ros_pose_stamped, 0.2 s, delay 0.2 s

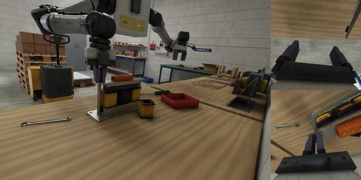R 507 -401 146, 0 0 -100, 12 99 0, 9. L 249 373 228, 0 0 -100, 0 -100 0, 94. Base. Camera 962 -583 252, -77 58 -27, 58 81 10
right_pose: {position: {x: 0.5068, y: -0.4014, z: 0.1456}, orientation: {x: -0.059, y: -0.998, z: 0.002, w: 0.001}}
right_gripper: {position: 0.0090}
left_pose: {position: {x: 0.2488, y: 0.3732, z: 0.2276}, orientation: {x: 1.000, y: 0.000, z: -0.001, w: 0.000}}
left_gripper: {position: 0.0940}
base: {forward: 0.0000, left: 0.0000, turn_left: 0.000}

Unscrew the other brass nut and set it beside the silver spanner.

right_pose: {position: {x: 0.5077, y: -0.4010, z: 0.1467}, orientation: {x: 0.409, y: -0.912, z: 0.002, w: 0.000}}
right_gripper: {position: 0.0000}
left_pose: {position: {x: 0.2494, y: 0.3734, z: 0.2278}, orientation: {x: 1.000, y: 0.000, z: 0.000, w: 0.000}}
base: {forward: 0.0001, left: 0.0000, turn_left: 0.000}
